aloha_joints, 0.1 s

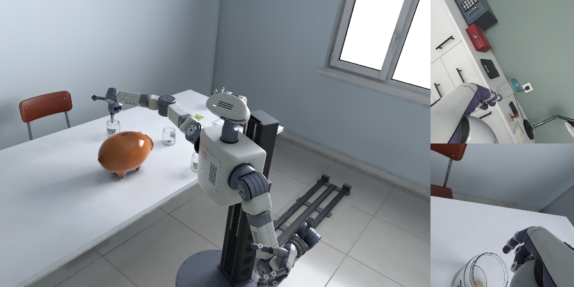R joints 40 92 -42 51 54 -78 76, 283 -901 126, -2 -5 -100, -38 -92 5, 46, tips 15 5 122, 15 90 124, 6 43 74, -10 41 65, -21 39 59. L joints -7 24 94 135 80 -85 80, 272 537 300, 93 -38 3, -38 -91 19, 96, tips 15 12 123, 21 -106 124, 4 -106 125, -13 -107 122, -28 -104 102. Torso joints 559. Base. Camera 842 1095 1119, -48 -73 -48, -86 50 10
[-0.130, 0.410, 1.634, 2.360, 1.400, -1.488, 1.400, 1.00, 0.015, 0.012, 0.123, 0.021, -0.106, 0.124, 0.004, -0.106, 0.125, -0.013, -0.107, 0.122, -0.028, -0.104, 0.102, 0.700, 1.606, -0.736, 0.885, 0.938, -1.355, 1.329, 0.48, 0.015, 0.005, 0.122, 0.015, 0.090, 0.124, 0.006, 0.043, 0.074, -0.010, 0.041, 0.065, -0.021, 0.039, 0.059, 0.559, 0.000, 0.000, 0.000]

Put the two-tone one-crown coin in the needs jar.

[-0.130, 0.411, 1.633, 2.359, 1.399, -1.488, 1.400, 1.00, 0.015, 0.012, 0.123, 0.021, -0.106, 0.124, 0.004, -0.106, 0.125, -0.013, -0.107, 0.122, -0.028, -0.104, 0.102, 0.689, 1.666, -0.722, 1.068, 0.823, -1.424, 1.440, 0.49, 0.015, 0.004, 0.123, 0.015, 0.090, 0.124, 0.006, 0.043, 0.074, -0.010, 0.040, 0.066, -0.021, 0.039, 0.059, 0.559, 0.000, 0.000, 0.000]
